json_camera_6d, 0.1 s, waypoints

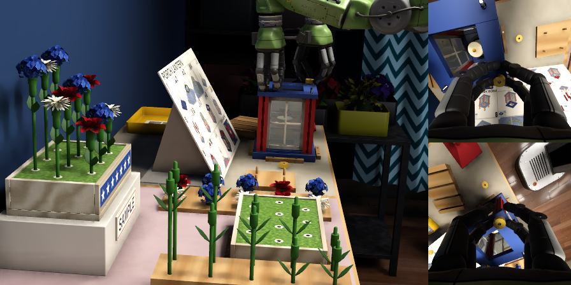R 275 -182 1979, 0 95 32, 81 19 -56, 14, tips 18 -15 147, 18 15 146, -18 18 148, -18 -18 148. L 149 -151 1854, 3 97 24, -30 24 -92, 0, tips 18 9 143, 18 -7 142, -18 -17 146, -18 17 146. Base. Camera 537, 3 -96 -26
{"right": {"position": [0.275, -0.182, 1.979], "rotation": [0.589, -0.256, 0.767, 0.808, 0.185, -0.559], "gripper": 0.014, "thumb": [0.018, -0.015, 0.147], "index": [0.018, 0.015, 0.146], "middle": [-0.018, 0.018, 0.148], "ring": [-0.018, -0.018, 0.148]}, "left": {"position": [0.149, -0.151, 1.854], "rotation": [0.953, 0.043, -0.301, -0.303, 0.242, -0.922], "gripper": 0.000, "thumb": [0.018, 0.009, 0.143], "index": [0.018, -0.007, 0.142], "middle": [-0.018, -0.017, 0.146], "ring": [-0.018, 0.017, 0.146]}, "base": [0.000, 0.000, 0.000]}

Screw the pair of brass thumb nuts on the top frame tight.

{"right": {"position": [0.282, -0.177, 1.966], "rotation": [0.999, -0.040, 0.001, 0.011, 0.263, -0.965], "gripper": 0.014, "thumb": [0.018, -0.015, 0.147], "index": [0.018, 0.015, 0.146], "middle": [-0.018, 0.011, 0.145], "ring": [-0.018, -0.010, 0.145]}, "left": {"position": [0.137, -0.149, 1.844], "rotation": [0.321, 0.187, -0.929, -0.947, 0.052, -0.317], "gripper": 0.000, "thumb": [0.019, 0.009, 0.143], "index": [0.018, -0.006, 0.142], "middle": [-0.018, -0.003, 0.141], "ring": [-0.018, 0.005, 0.142]}, "base": [-0.001, 0.000, 0.000]}
